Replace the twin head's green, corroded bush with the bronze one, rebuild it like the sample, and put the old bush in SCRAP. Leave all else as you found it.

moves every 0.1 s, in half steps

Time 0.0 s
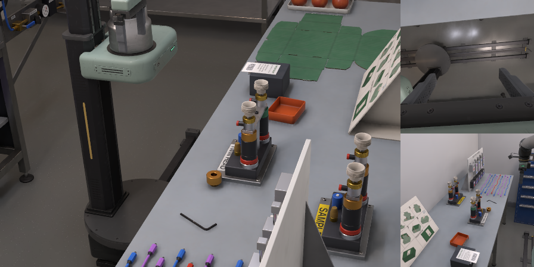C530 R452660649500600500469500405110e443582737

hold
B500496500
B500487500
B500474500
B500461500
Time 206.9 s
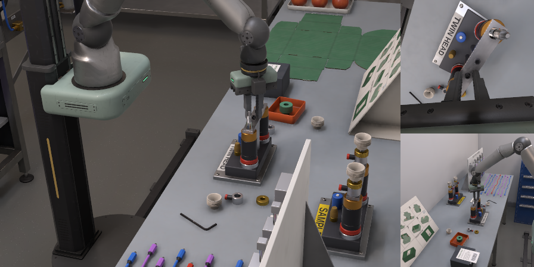C530 R529708631500600500594500535018e464600670

R500500500500476500500
hold
hold
R498500501500508500500
R498500501500550500500
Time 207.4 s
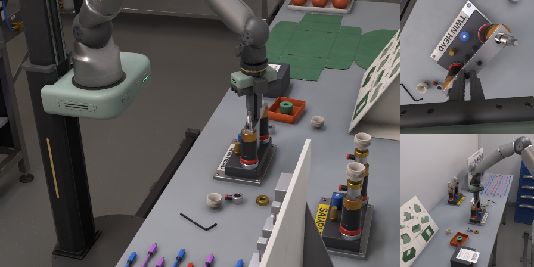C530 R529708631500600499590500543008e463599669

R498500501500594500500
R498500501500614500500
R498500501500618500500
R500500500500618500500
R500500500500618500500e525502531
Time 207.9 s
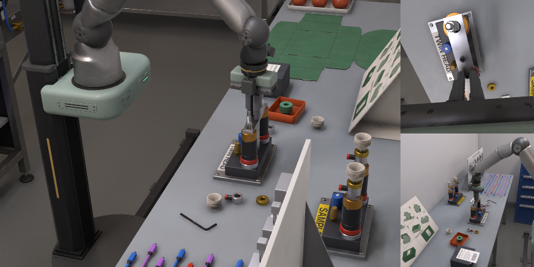C530 R529708631500600500584500446008e468599676

R500502500500618500500
R500502500500618500500
R500502500500616500500
R500502500500616500500
R500502500500616500500
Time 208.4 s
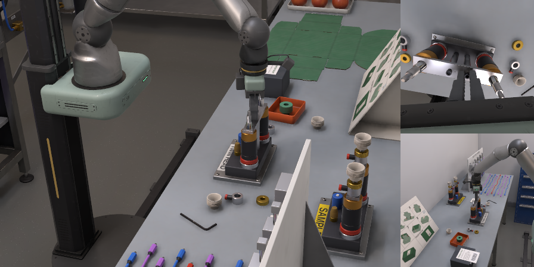C530 R529708631500600500488500401008e474600683

R500502500500616500500
R500502500500616500500e526512533
R500502500500618500500
R500502500500618500500
R500502500500616500500
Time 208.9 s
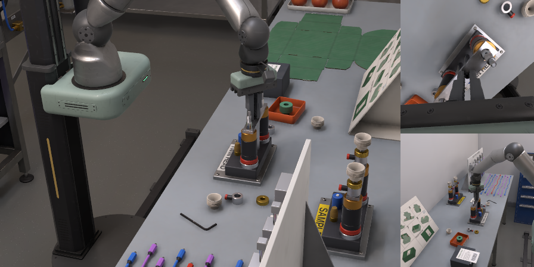C530 R529708631500600500406500467008e480603692

R500502500498616501500
R499502498498616501500
R499502498500618500500
R499502498500618500500e528524532
R499502498498616501500
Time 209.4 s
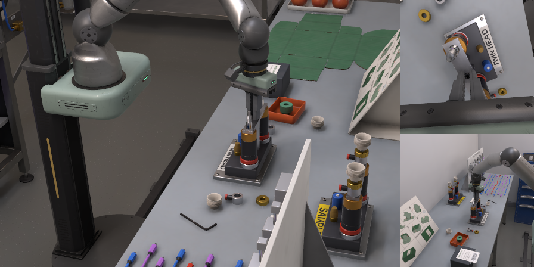C530 R529708631500600501428500570008e486608700

R499502498498616501500
R499502498500616500500
R499502498500610500500
R498502501498584501500
R498502501498550501510e515518516
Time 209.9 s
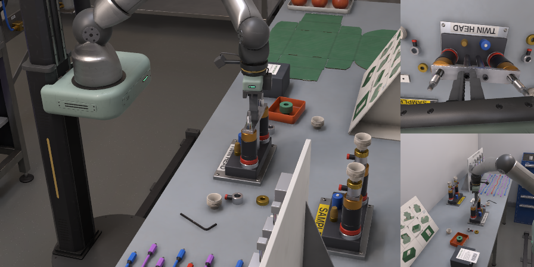C530 R529708631500600500520500598008e492615706

R498502501500524500500
hold
hold
R500500500
hold
hold
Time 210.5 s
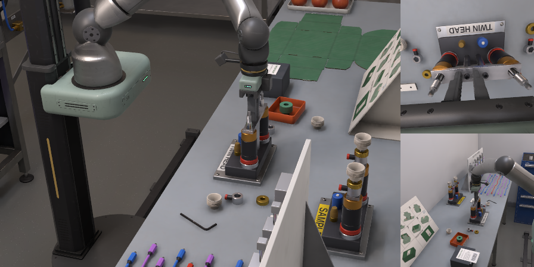C530 R529708631500600500531500595018e493616707

R500500500500450500500
R500500500500400500500
R499498498500384500500
R500500500500384500500
R500500500500384500500e479480476
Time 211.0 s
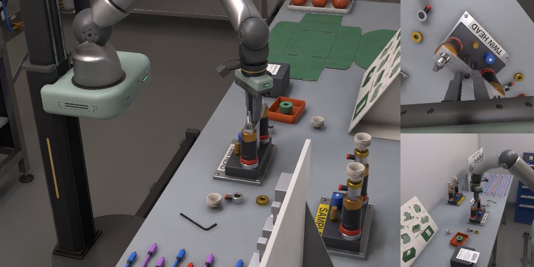C530 R529708631500600500442500582018e488610701

R499500498500384500500
R500500500500384500500
R500498500500382500500
R500500500500382500500
R500500500500384500500
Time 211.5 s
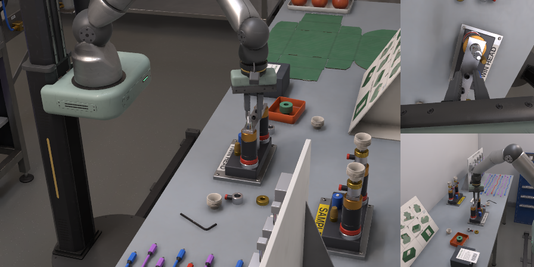C530 R529708631500600500401500484018e481604694

R500500500500384500500
R500498500500384500500
R500500500500384500500e483492475
R500500500500384500500
R501500502500384500500
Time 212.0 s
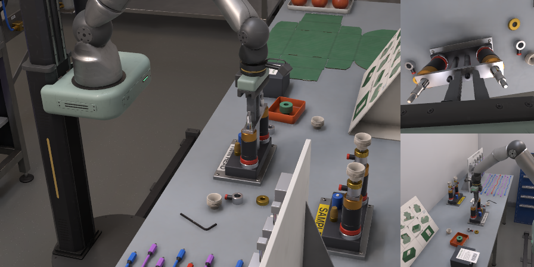C530 R529708631500600500470500405018e475601686

R500500500500384500500
R500500500500382500500
R500500500500382500500
R500500500500384500500
R500500500500384500500
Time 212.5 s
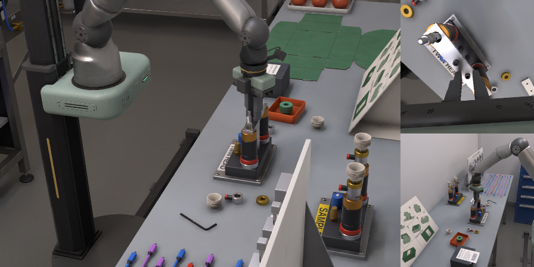C530 R529708631500600500572500431018e469599678

R500500500500384500500
R500500500500384500500e485500478
R500500500500384500500
R500500500500388500500
R499500498500418500500
